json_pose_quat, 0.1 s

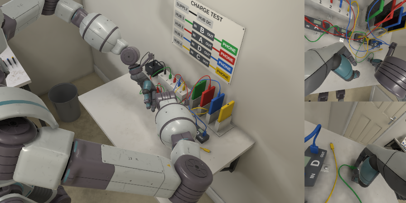R 587 -200 803, 0 0 -100, -34 -94 0, 0, tips 24 43 134, 27 70 136, 9 54 93. L 584 -1 932, -47 -81 -36, -56 -5 83, 10, tips 21 -37 153, 23 -79 155, 8 -55 93. Base. Camera 73 -696 1882, 41 55 -73, 80 -60 0
{"right": {"position": [0.587, -0.200, 0.803], "rotation": [0.001, 0.985, -0.173, 0.002], "gripper": 0.000, "thumb": [0.024, 0.043, 0.134], "index": [0.027, 0.070, 0.136], "middle": [0.009, 0.054, 0.093]}, "left": {"position": [0.584, -0.001, 0.932], "rotation": [0.565, 0.723, -0.397, -0.015], "gripper": 0.010, "thumb": [0.021, -0.037, 0.153], "index": [0.023, -0.079, 0.155], "middle": [0.008, -0.055, 0.093]}, "base": [0.000, 0.000, 0.000]}

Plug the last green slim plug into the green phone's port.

{"right": {"position": [0.586, -0.201, 0.805], "rotation": [0.001, 0.986, -0.169, 0.002], "thumb": [0.025, 0.045, 0.132], "index": [0.028, 0.068, 0.134], "middle": [0.009, 0.054, 0.090]}, "left": {"thumb": [0.022, -0.036, 0.154]}}
